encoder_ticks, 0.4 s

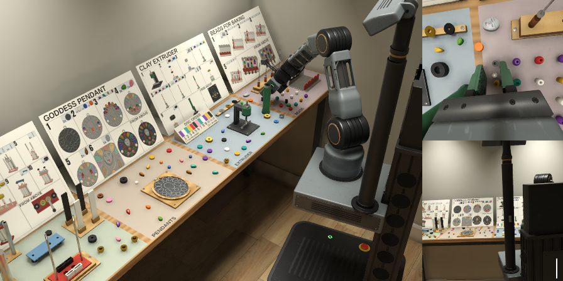R joints 44 24 111 52 26 99, 471 -311 830, 56 -7 -82, -12 -99 1, 28. Torso joints 359. Base. Camera -146 1538 1879, 36 -75 -56, -90 -43 0
2552,2320,3306,2635,2341,3172,28,359,0,0,2048

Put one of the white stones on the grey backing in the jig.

2551,2331,3307,2660,2332,3145,28,359,0,0,2048
